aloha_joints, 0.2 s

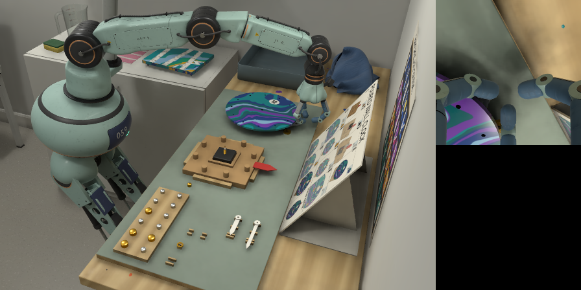R joints -16 65 33 -2 75 76, 658 189 37, 0 0 -100, 50 -87 0, 24, tips 0 -20 132, 18 10 133, -17 10 133. Torso joints 265. Base. Camera 816 -1112 836, -28 77 -58, 94 35 2
[-0.272, 1.129, 0.568, -0.040, 1.303, 1.327, 0.17, 0.000, -0.020, 0.132, 0.018, 0.010, 0.133, -0.017, 0.010, 0.133, 0.265, 0.000, 0.000, 0.000]

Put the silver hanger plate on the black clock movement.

[-0.277, 1.075, 0.709, -0.042, 1.214, 1.335, 0.17, 0.000, -0.020, 0.133, 0.018, 0.010, 0.133, -0.017, 0.010, 0.133, 0.265, 0.000, 0.000, 0.000]
